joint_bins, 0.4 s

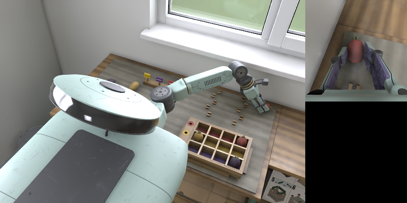R joints -15 89 77 65 79 65 28, 880 -340 41, 17 -62 -77, -97 -26 0, 40. Torso joints 562. Base. Camera -219 -288 1014, 64 31 -70, 44 -90 0

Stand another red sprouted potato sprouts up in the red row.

126 129 127 130 127 129 127 56 128 128 128 128
